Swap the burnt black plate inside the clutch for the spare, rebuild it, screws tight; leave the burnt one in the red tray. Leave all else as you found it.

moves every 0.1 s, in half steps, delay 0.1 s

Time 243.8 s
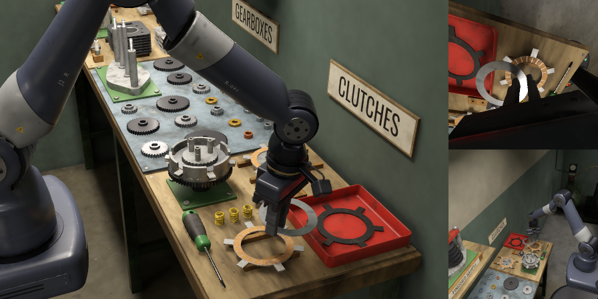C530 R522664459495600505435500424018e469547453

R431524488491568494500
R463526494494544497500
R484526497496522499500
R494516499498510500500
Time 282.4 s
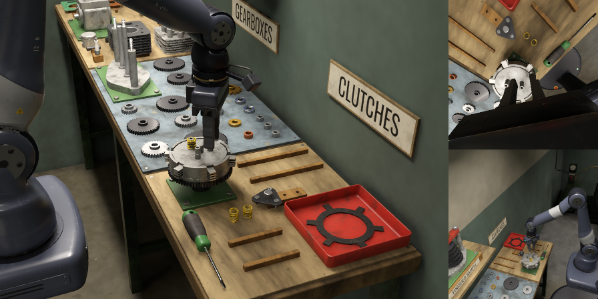C530 R497643497500600501488501401028e438532466

R548582433500432500500
R532592455498450500500
R516588476498468500500
R506568489500482498500
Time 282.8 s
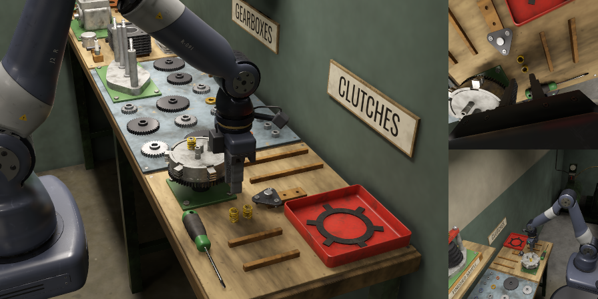C530 R506658485500600500529501404028e453538466

R501544496500492498500
R498520500
R498506500
hold
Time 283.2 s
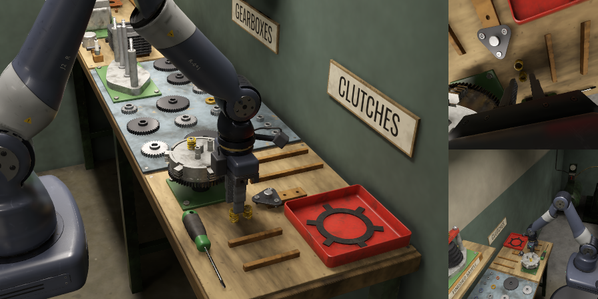C530 R507669484500600500537500407028e460542468

hold
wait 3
R498514500
R498528500
R498522500
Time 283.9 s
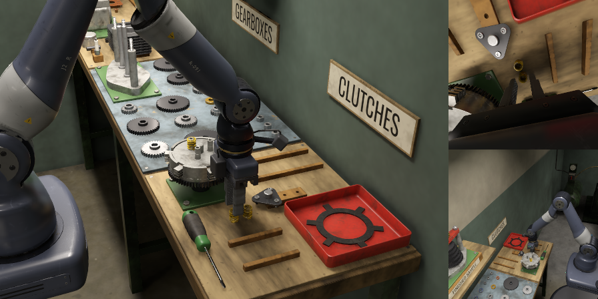C530 R507671484500600500537500407028e461543468

hold
hold
R500498500500500500485
hold
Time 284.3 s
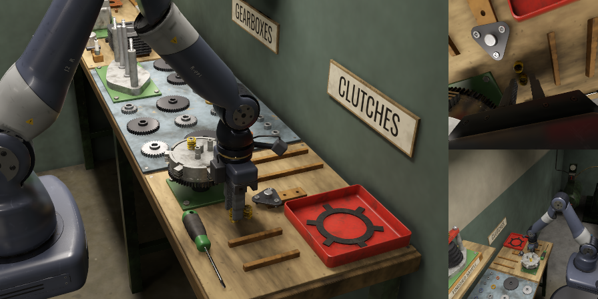C530 R507673484500600500537500407028e463545469

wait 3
R498500498500500500495
hold
hold
R500484500
R500468500
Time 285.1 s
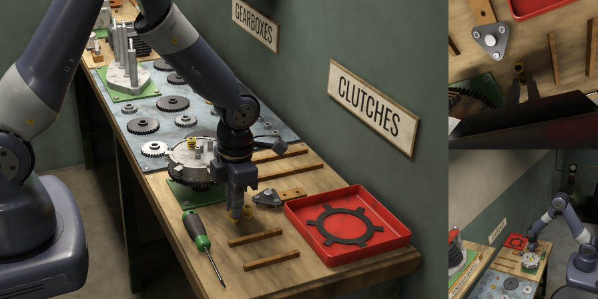C530 R507673484500600500537500407017e463545469

R500462500
R498464498
R498454500500494500500
R498440502500486500500
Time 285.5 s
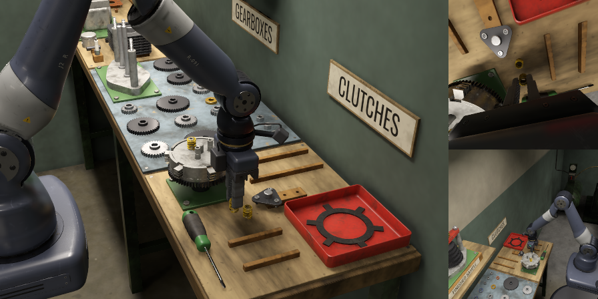C530 R507666484500600500537500407017e458541467

R492416509500472500500
R482398519500458500500
R465402537500438502500
R450422552500420502500
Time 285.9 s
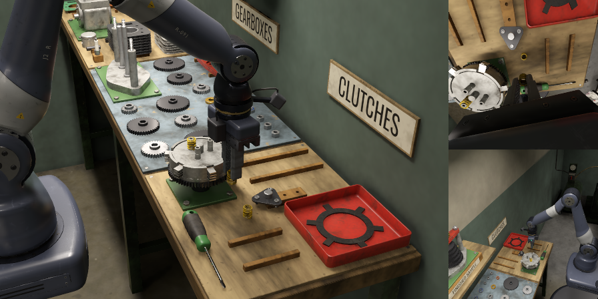C530 R505649487501600500555500417017e446534464

R440454563502414502500
R440480567502414502500
R450502554502424500500
R465512539502438500500
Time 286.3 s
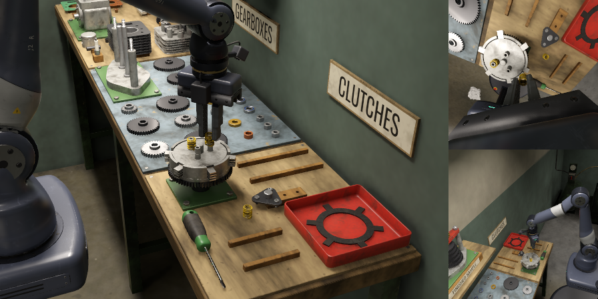C530 R493637500500600500594500465017e434530464

R480520519502460500500
R493522505500478500500
R500514498
R500504498500498500500
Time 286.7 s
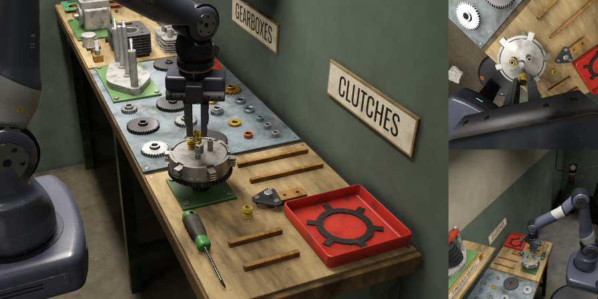C530 R488641505500600500600500496017e434530467

hold
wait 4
R500500498
R500502498500498500500
R500504498
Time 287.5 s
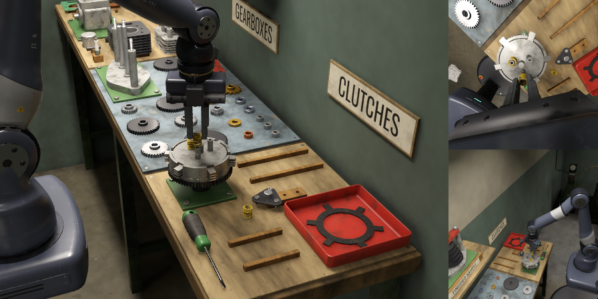C530 R488642505500600500600500499017e434531467

R500508498
R500510498
R500510498
R498510498
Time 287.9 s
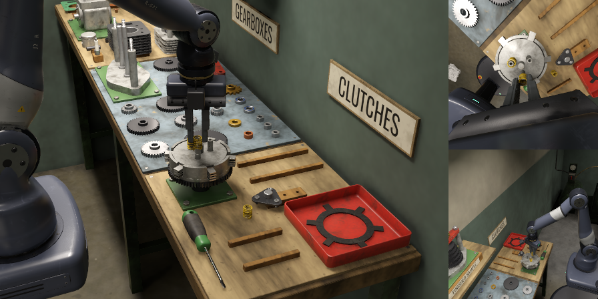C530 R488644505500600500600500499017e435531468

R498510500
R500510500
R500510498
R498510498
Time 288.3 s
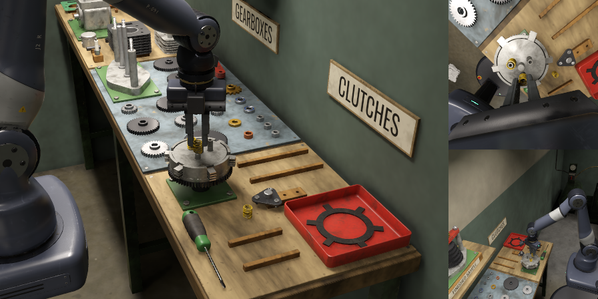C530 R488646505500600500600500499017e437532469

R498510498
R500510500
R500510500
hold
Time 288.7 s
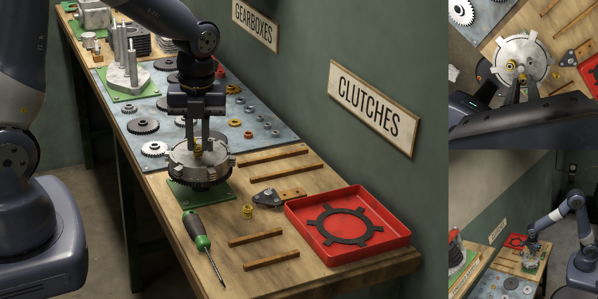C530 R488649505500600500600500499017e438532470

hold
hold
hold
R500500498500500500511
hold
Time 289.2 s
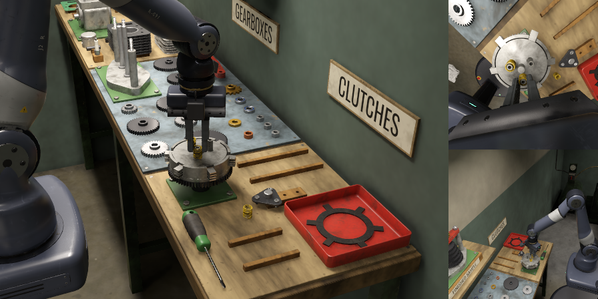C530 R488649505500600500600500499017e438532470

hold
hold
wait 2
R500476498
R500458498500504500500
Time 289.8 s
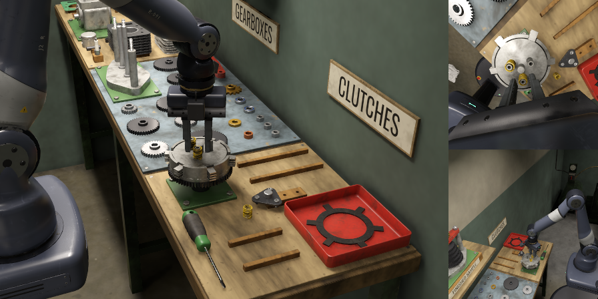C530 R488649505500600500600500499028e439533470

R503460496500520500500
R512472490500540500500
R535486474500560500500
R560496456500574500500
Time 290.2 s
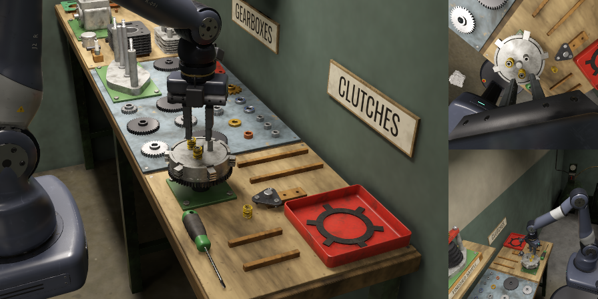C530 R489642504500600500599500484028e435531467

R579514443500584500500
R583534441500588500500
R572564447500582500500
R554586461498568498500
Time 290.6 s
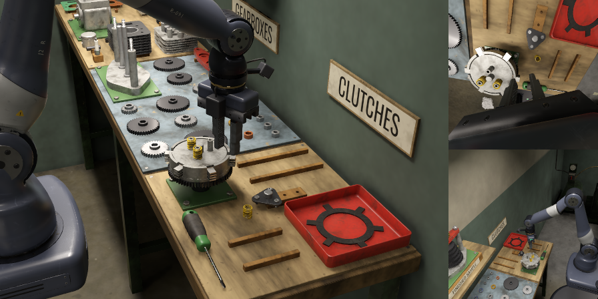C530 R505644493499600500571501430028e445534466

R533592475498546498500
R517584487500528498500
R505562495500514498500
R500540498
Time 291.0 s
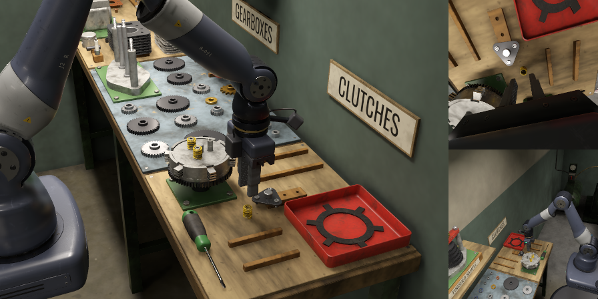C530 R513661487499600500542500409028e460543468

R498520500500500500500
hold
hold
hold
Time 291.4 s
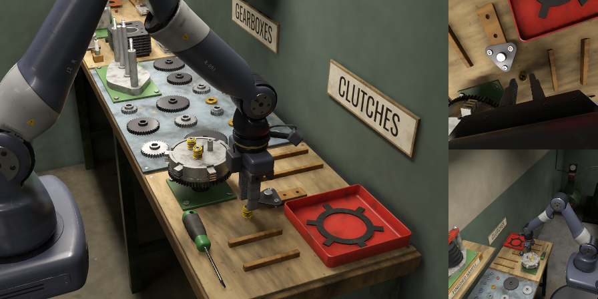C530 R514669487500600500538500407028e464545469

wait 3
R498514500
R498528502
R498522500
hold
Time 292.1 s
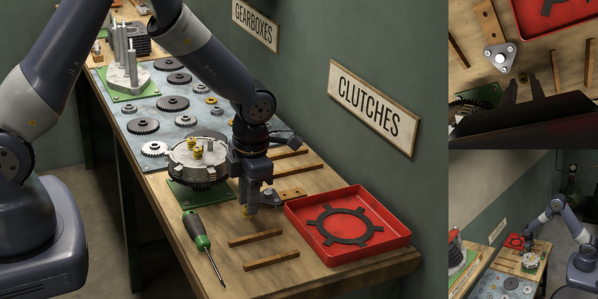C530 R514673487500600500538500407028e466547470

hold
R500498500500502498485
hold
R498500500500500500500
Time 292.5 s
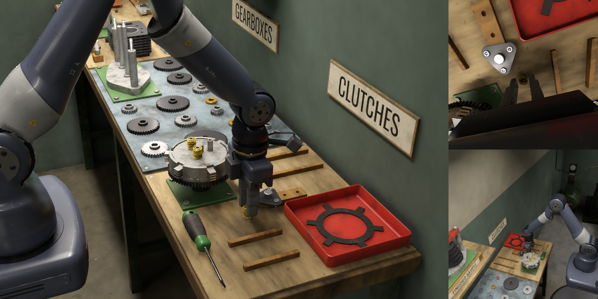C530 R514673487500600500537500407026e466547470

hold
hold
R498500498500500500495
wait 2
R500484500
R500468500
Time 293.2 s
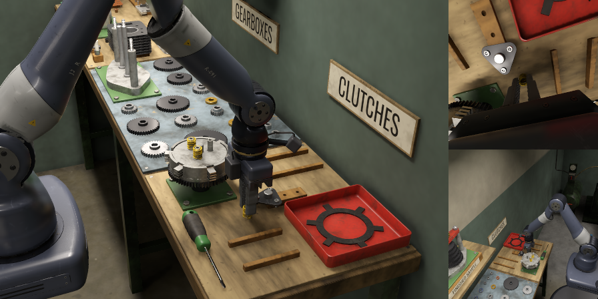C530 R514673487500600500537500407017e466547470

R498462500
R498464498
R498456500500498500500
R497442504500496500500
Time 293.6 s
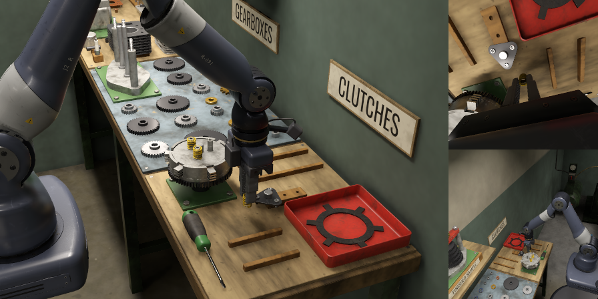C530 R513665487500600500538500407017e462544469

R490420512500492500500
R482402523500486500500
R466404543500478500500
R453422563500474502500
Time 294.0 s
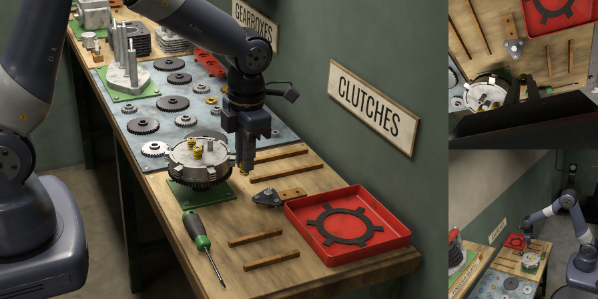C530 R511647491501600500545500411017e451537466

R445450574500474502500
R443474573500474500500
R448496564500476500500
R461510552502478500500
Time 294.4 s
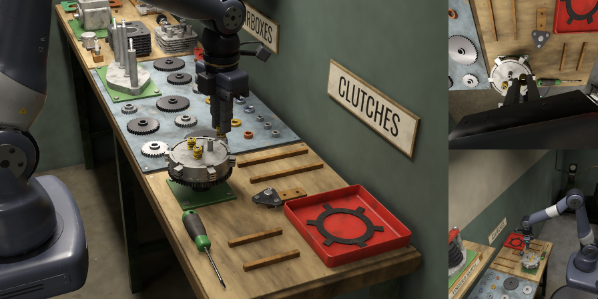C530 R498637507501600499562499422017e440533469

R476520530502484502500
R488522512500490502500
R496514501500496500500
hold
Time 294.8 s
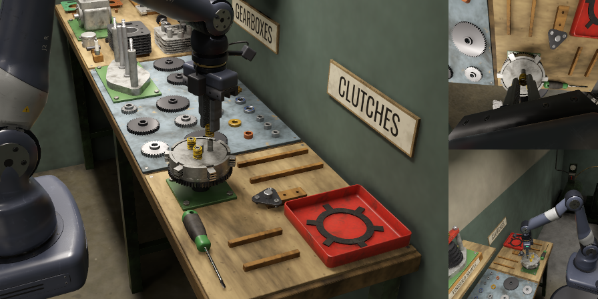C530 R494641513500600499570500428017e440533472

R500500498
hold
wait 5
R500500498
R501502496502498500500
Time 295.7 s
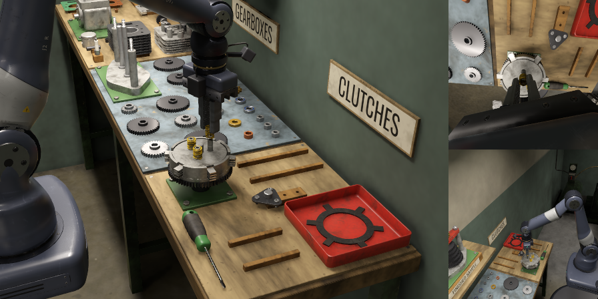C530 R494642513500600500570500429017e440534472

R501506496
R500508498
R498510498
R498510498
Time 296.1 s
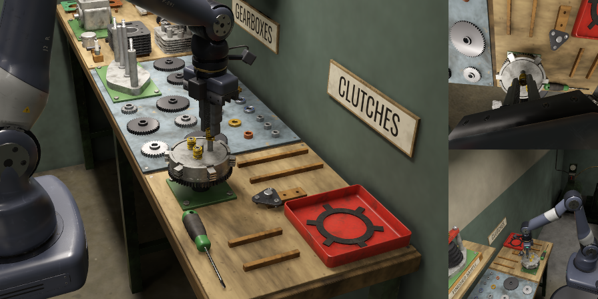C530 R494643513500600500571500429017e441534473

R498510498
R500510498
R500512500
R500512500
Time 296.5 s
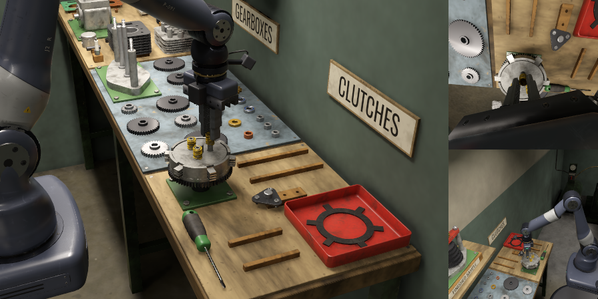C530 R494646513500600500571500429017e442534473

R498510498
R498508498
R500510498
hold
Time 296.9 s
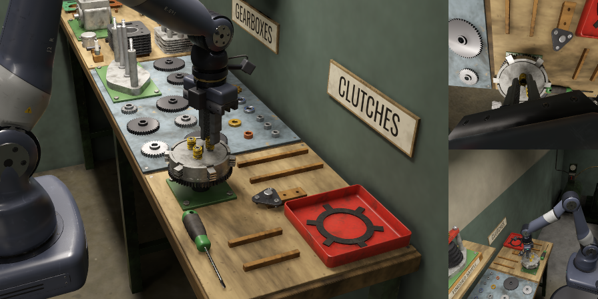C530 R494648513500600500571500429017e443535474

hold
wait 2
R498500500500500500511
hold
hold
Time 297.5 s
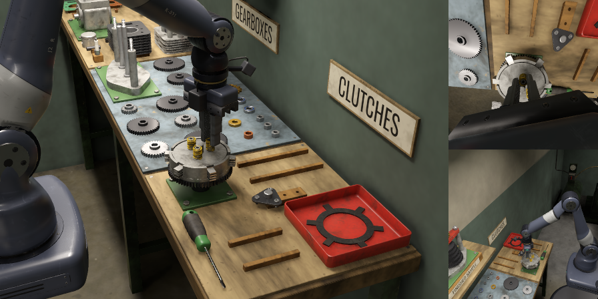C530 R494649513500600500571500429018e443535475

hold
hold
hold
R500478498
R503458496
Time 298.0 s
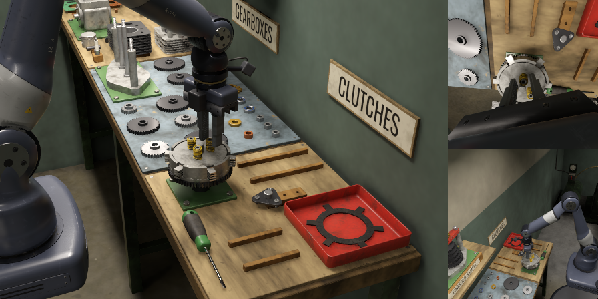C530 R494649513500600500571500429028e443536475

R516458491500486498500
R533470483500474500500
R553486477500470500500
R568500469500470500500
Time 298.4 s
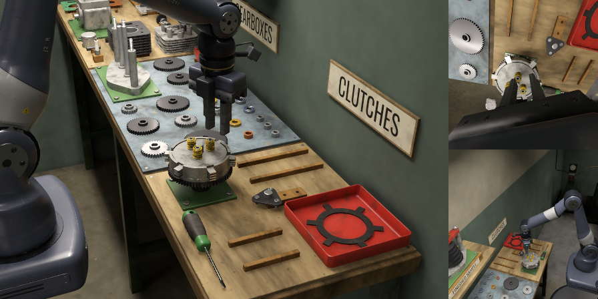C530 R499641511500600500579500439028e442534472

R581518463500466500500
R588536460500464500500
R577562465500468500500
R560580472500474500500
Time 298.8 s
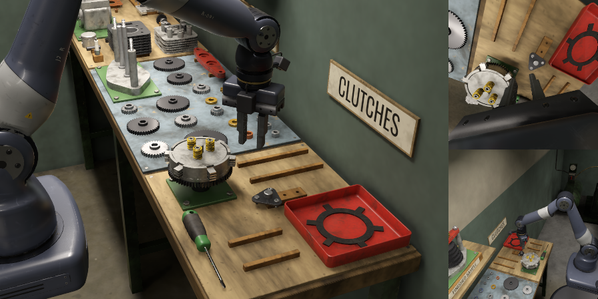C530 R517647503500600500592500460028e453539472

R536584482500480498500
R516574491500488498500
R505556497
R502536498500498498500
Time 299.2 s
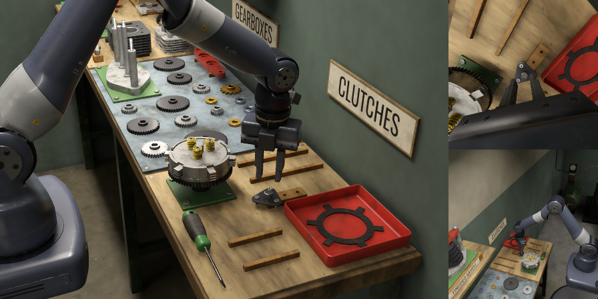C530 R524664500500600500596500472028e466549474

R498516500
hold
hold
hold
hold
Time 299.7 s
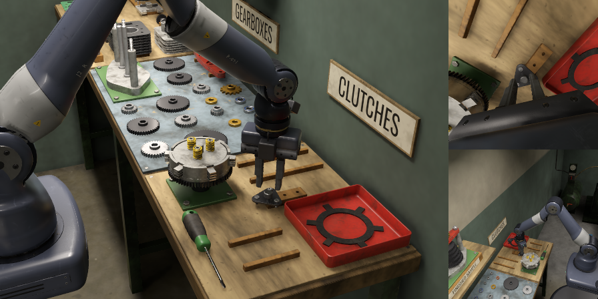C530 R524667500501600500596500473028e468551475

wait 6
R500516498500500502500
R500530498
R500524500
hold
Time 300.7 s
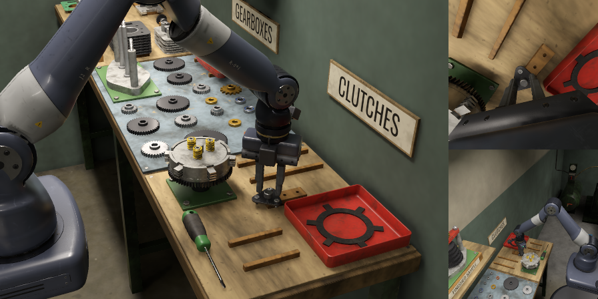C530 R525672500500600500596500473028e470553476

hold
R498498498500500500485
hold
hold
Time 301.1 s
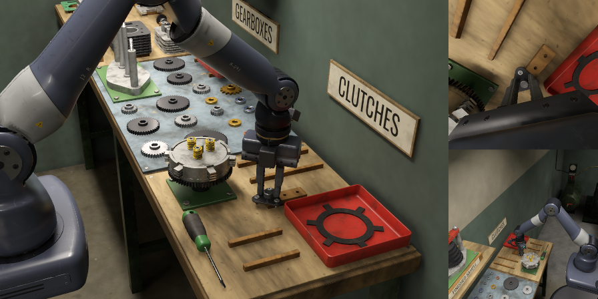C530 R525672500500600500596500473024e471554476

hold
hold
R500498498500500500494
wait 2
R498498500
R498496500
R498478500
